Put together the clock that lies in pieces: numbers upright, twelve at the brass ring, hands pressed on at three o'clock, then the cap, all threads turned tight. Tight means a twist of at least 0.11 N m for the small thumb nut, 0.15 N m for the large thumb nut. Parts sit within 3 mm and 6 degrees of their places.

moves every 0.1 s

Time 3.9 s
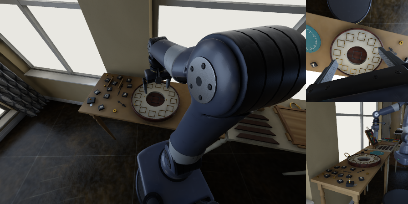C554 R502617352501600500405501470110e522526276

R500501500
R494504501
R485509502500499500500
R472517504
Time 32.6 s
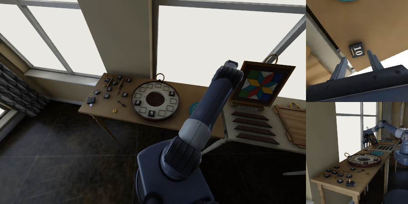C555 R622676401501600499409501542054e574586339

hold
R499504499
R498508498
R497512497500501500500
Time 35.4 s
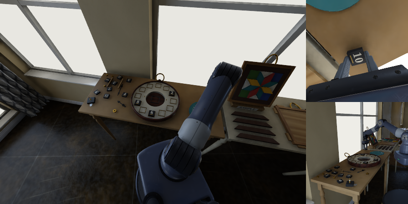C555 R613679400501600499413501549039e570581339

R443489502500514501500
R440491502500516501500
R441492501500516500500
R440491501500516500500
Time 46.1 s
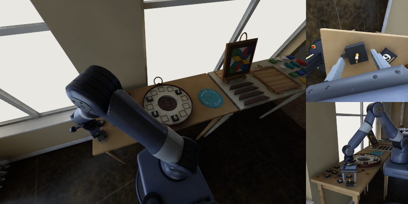C554 R419678316500600499437501578072e468553296

R501515501
R501513500
hold
hold
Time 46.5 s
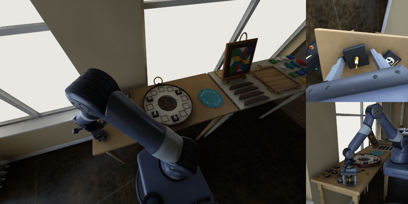C554 R419682316500600500437500577072e466556297

R501501500
R501501500500500500460
R501501500500500500460
R501500500500500500460
R501500500500500500460
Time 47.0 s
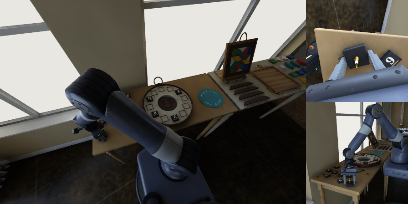C554 R419682316500600500437500577056e466556297

R500501500500500500490
R500501500500500500490
R501501500500500500490
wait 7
R500501500
hold
hold
hold
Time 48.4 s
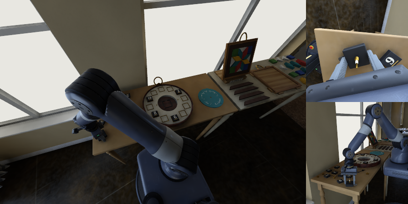C554 R419682316500600500437500577055e465556297

R502496501500499500500
R506490503500496500500
R519484510500487500500
R533482518500478500500
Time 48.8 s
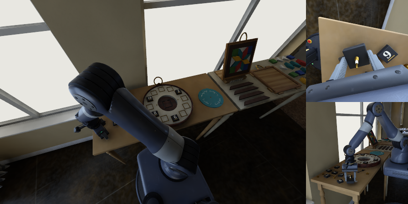C554 R424677319500600500426500568055e469552298

R545485524500470500500
R552489528500464500500
R555492529500461500500
R556493530501460500500
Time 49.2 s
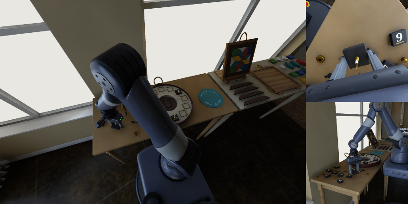C554 R444673329499600499404500527055e483544303

R557493531501460500500
R557493530501461499500
R557493530501460499500
R557494530501460499500
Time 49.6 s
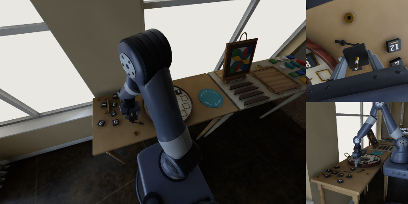C554 R472669344499600500408499461055e498539309

R557496531500460499500
R556497531500460499500
R557498531501460500500
R557500530501461500500
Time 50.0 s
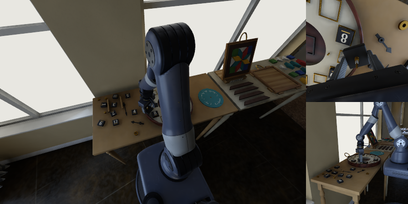C554 R496667357499600500446499416055e511537314

R558501531501460499500
R557501531501460499500
R556503531501461499500
R553505529501462499500
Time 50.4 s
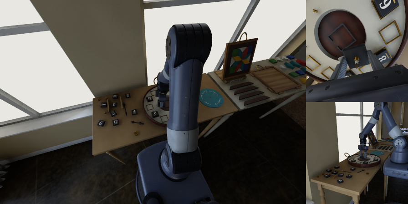C554 R517668368499600500495500400055e523539321

R542505522501470499500
R529504516501480499500
R515503509500490499500
hold
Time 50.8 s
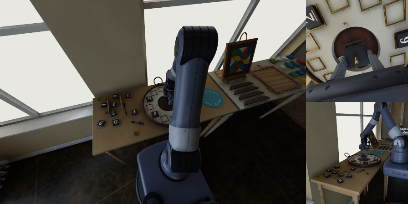C554 R531669375500600500528500404055e530542326

hold
hold
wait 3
R499500499
hold
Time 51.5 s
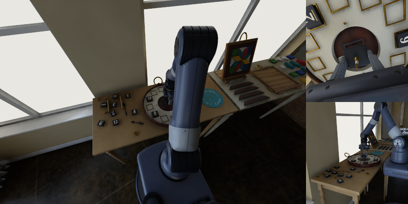C554 R530669375500600500528500404055e530542326

hold
hold
R500504500500499500500
R500508501
R500510501
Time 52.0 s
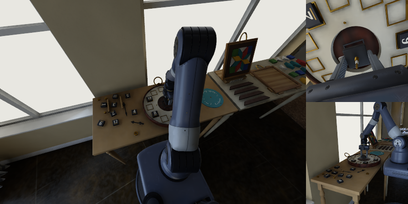C554 R530671375500600499528499404055e530543327

R499511501501499500500
R499512501
R499512500500499500500
R500511501
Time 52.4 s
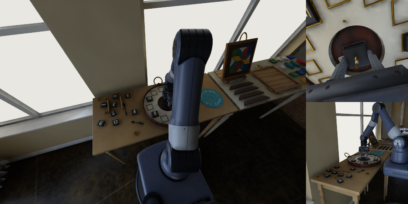C554 R530676375500600500530500405055e529545330

R500511500
R500510500
R500508500
hold
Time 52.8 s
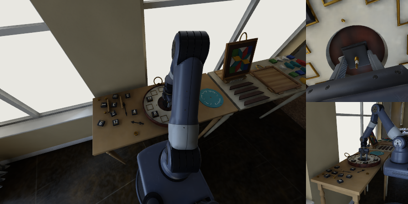C554 R530679376500600500530500405055e529548333

R500502500
hold
hold
R500502500500500501511
hold
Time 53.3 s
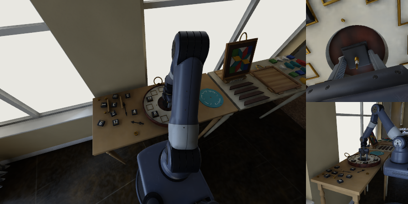C554 R530680376500600500530500405065e529548333

hold
hold
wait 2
R500493499
R501484499
